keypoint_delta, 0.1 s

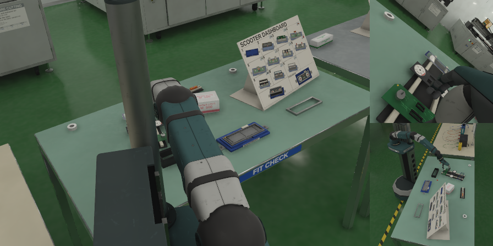R -188 813 1171, -1 100 2, -28 -2 96, 55, tips 15 12 124, 24 82 126, 6 82 125. Base. Camera 871, -4 56 83, 100 7 0

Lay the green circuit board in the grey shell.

R500509501502501496499500505t500500500i500500500m500501500
